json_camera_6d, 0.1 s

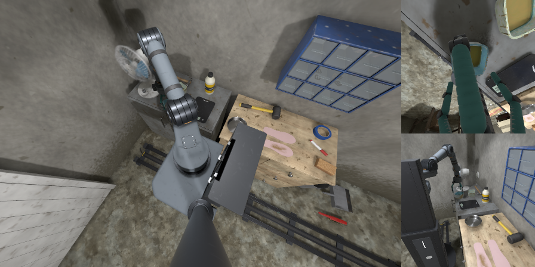R -241 -240 1023, 0 42 91, 39 -84 39, 128. Camera 914, 0 -41 -91
{"arm": {"position": [-0.241, -0.240, 1.023], "rotation": [-0.922, -0.350, 0.165, 0.387, -0.837, 0.386], "gripper": 0.128}}

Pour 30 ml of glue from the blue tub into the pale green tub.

{"arm": {"position": [-0.243, -0.234, 1.038], "rotation": [-0.932, -0.328, 0.155, 0.363, -0.846, 0.390], "gripper": 0.128}}
